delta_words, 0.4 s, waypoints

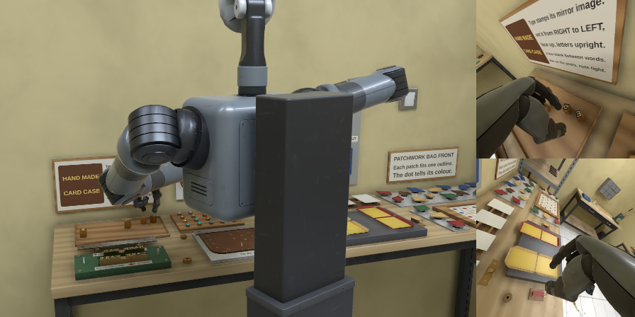R 221 356 1588, 0 100 1, 100 0 -3, 12, tips 16 26 123, 25 66 125, 6 44 75, -13 40 67. L -298 510 1612, 8 98 17, 98 -5 -19, 13, tips 17 -26 123, 25 -67 125, 6 -44 74, -13 -40 66. Base. Camera 578, 0 21 98, 100 0 0

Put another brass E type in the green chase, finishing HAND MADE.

R right 0 open 1t500500500i500501500m500500500r500500500 L right 4 down 14 away 23 tipaway 2 ccw 2 tipright 1 open 1t500500500i501500500m500500500r500500500
